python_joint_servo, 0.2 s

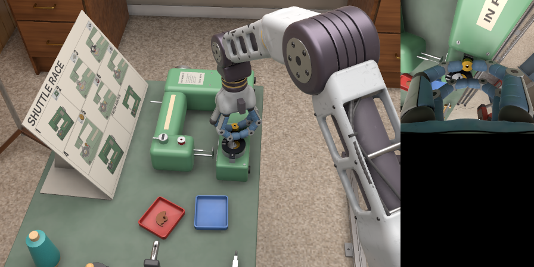R joints 59 46 84 1 58 97, 595 -525 90, -6 13 -99, -92 -40 1, 13, tips 18 -14 130, 18 15 131, -18 6 129, -18 -6 129. Torso joints 410. Base. Camera 550 275 999, 11 -65 -75, -99 -12 -4
arm.servo_j([1.037, 0.811, 1.468, 0.013, 1.004, 1.687])
arm.gripper.move(0.013)
arm.move_thumb(0.018, -0.014, 0.130)
arm.move_index(0.018, 0.015, 0.131)
arm.move_middle(-0.018, 0.006, 0.129)
arm.move_ring(-0.018, -0.006, 0.129)
torso.move(0.410)
base.move(0.000, 0.000, 0.000)

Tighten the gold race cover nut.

arm.servo_j([1.054, 0.804, 1.482, 0.103, 0.975, 2.102])
arm.gripper.move(0.000)
arm.move_thumb(0.018, -0.006, 0.125)
arm.move_index(0.018, 0.002, 0.124)
arm.move_middle(-0.018, -0.005, 0.122)
arm.move_ring(-0.018, 0.004, 0.123)
